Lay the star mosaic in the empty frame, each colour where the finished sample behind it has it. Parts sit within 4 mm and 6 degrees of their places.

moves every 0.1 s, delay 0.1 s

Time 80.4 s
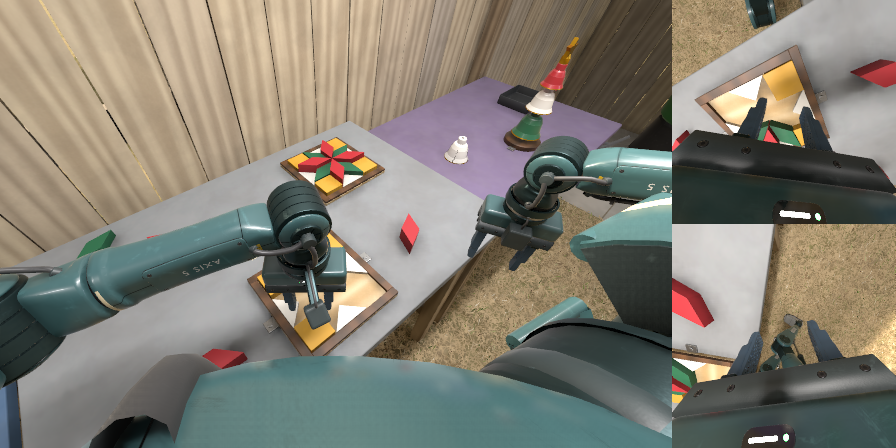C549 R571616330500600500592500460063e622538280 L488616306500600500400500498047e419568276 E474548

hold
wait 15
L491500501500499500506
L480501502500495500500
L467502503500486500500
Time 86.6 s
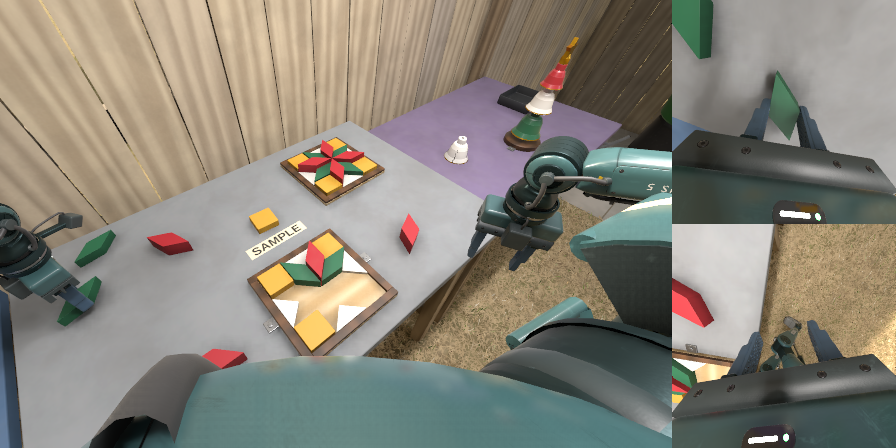C548 R571616330500600500592500460063e623538280 L376631316500600500584500446037e382570241 E474548

L543475501500487500500
L556486501500483499500
L562495501499482499500
L563498502499481500500
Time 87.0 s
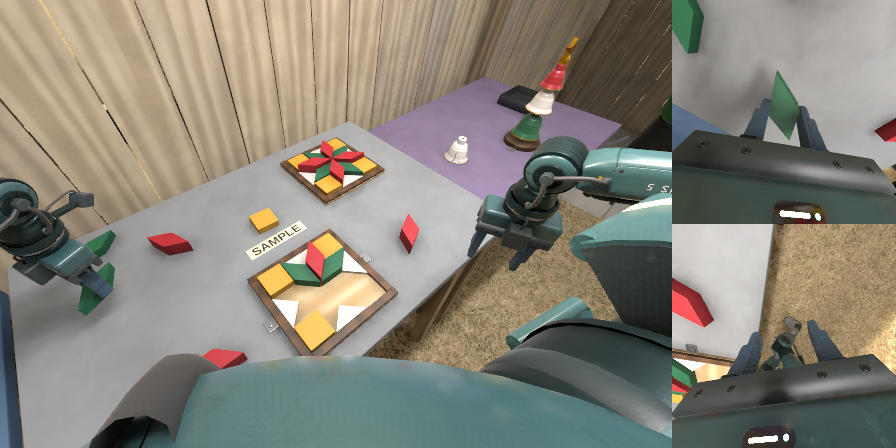C548 R571616330500600500592500460063e623538280 L394621316500600500593500464037e383571242 E474548

L563500502500481500500
L563501501500481499500
L564501501500481499500e524510522
L563500501500481500500e521500525
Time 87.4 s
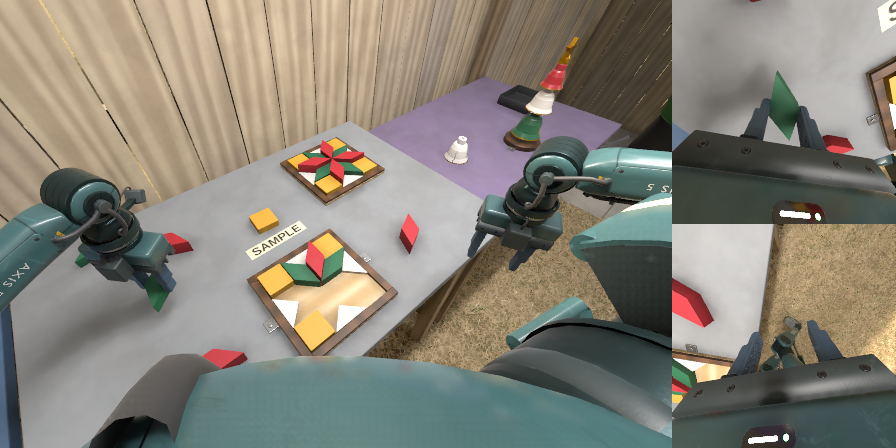C548 R571616330500600500592500460063e623538280 L422620317500600500600500492037e391577250 E474548

L562500502500481500500e523498526
L563500502500481499500e528498527
L563500501500481499500e532498526
L563500501500481499500
